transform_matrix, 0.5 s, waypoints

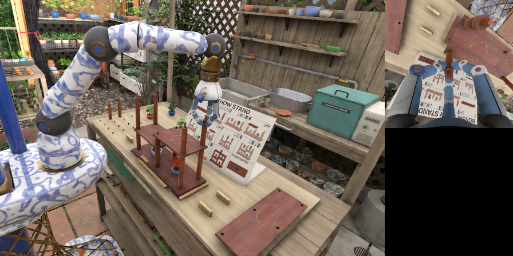R 464 -339 297, 0 -1 -100, 0 100 -1, 13, tips 0 -14 145, 12 7 145, -13 8 145. Base. Camera -54 -847 640, 60 66 -46, 77 -64 8
matrix: -1.000 -0.002 -0.001 0.464 -0.002 1.000 -0.012 -0.339 0.001 -0.012 -1.000 0.297; gripper: 0.013; thumb: 0.000 -0.014 0.145; index: 0.012 0.007 0.145; middle: -0.013 0.008 0.145
base: 0.000 0.000 0.000

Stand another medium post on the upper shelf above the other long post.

matrix: -1.000 -0.002 0.001 0.464 -0.002 1.000 -0.011 -0.339 -0.001 -0.011 -1.000 0.292; gripper: 0.000; thumb: 0.000 -0.010 0.143; index: 0.007 0.004 0.143; middle: -0.007 0.005 0.143
